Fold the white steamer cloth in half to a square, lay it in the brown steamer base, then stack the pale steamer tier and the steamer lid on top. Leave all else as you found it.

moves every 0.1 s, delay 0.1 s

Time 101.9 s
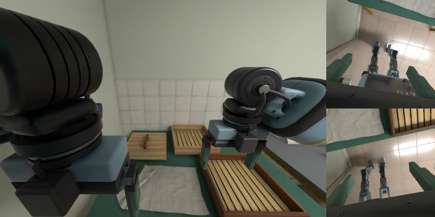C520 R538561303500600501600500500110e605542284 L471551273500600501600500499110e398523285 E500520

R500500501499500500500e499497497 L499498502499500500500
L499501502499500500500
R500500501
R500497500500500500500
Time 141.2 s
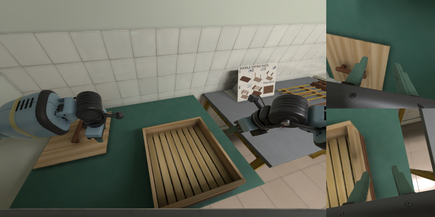C542 R577598324490591540596499527045e637540249 L425603322476596517517521404052e371548275 E500542

R515498503 L456501517501467494504
R514498503 L457500518502467493500
R515499503 L457502518502467493500
R515498503 L457503518502467494500
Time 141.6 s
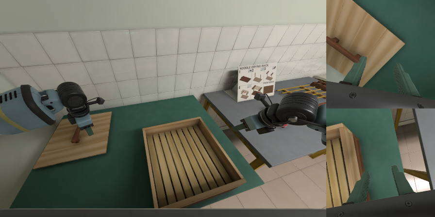C542 R584597326490591540596499527045e639540245 L405603331480598507564518426056e366548268 E500542

R514498503 L458506518502468494500
R514498503 L459513518502469494500
R514498503 L460521518502469494503
R513498503 L462527518502470494500e504507504
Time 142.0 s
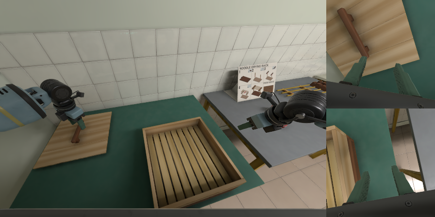C542 R590596327490591540596499527045e640541242 L386607339488599501593511466056e364550266 E500542

R513498503 L463533517502471494500e506509507
R512499502 L465536516502473495500
R511499502 L469535515501476496500
R509498502 L477527512501482497500
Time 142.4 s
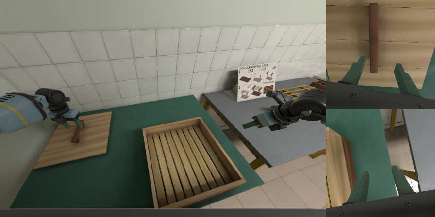C542 R595595328490591540596499527045e640541240 L370622346497600499600503509059e367555269 E500542

R506499501 L485519508502488498500
R503500500 L493510504501494499500
L498503501
hold
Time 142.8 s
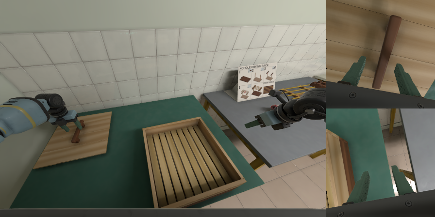C542 R598595329490591540596499527045e640541239 L365629349501600500597499525059e371559273 E500542

hold
L500506501
L500513501
L501517502
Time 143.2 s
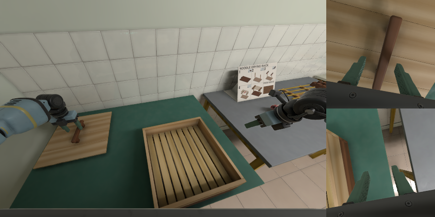C542 R598595329490591540596499527045e640541239 L365631349501600500597499525059e372560273 E500542

L501517502500500501500
L500516501
L500513500
L500507500
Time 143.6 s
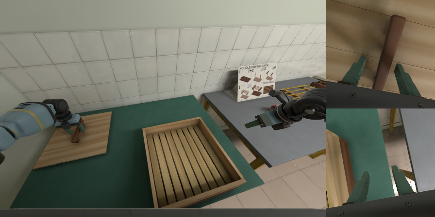C542 R598595329490591540596499527045e640541239 L365638350500600500597500525059e374563275 E500542

L500502500
hold
L500500500500500500460
L500500500500500500460
L500500500500500500460
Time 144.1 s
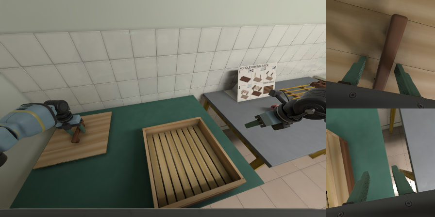C542 R598595329490591540596499527045e640541239 L365639350500600500597500525052e375564275 E500542

L500500500500500500462
hold
hold
hold
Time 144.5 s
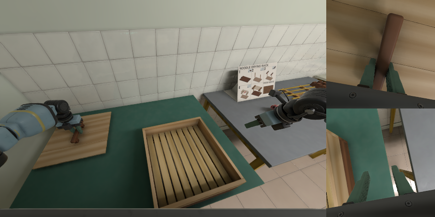C542 R598595329490591540596499527045e640541239 L365639350500600500597500524021e375564275 E500542

hold
L498488499
L499474499
L505460500
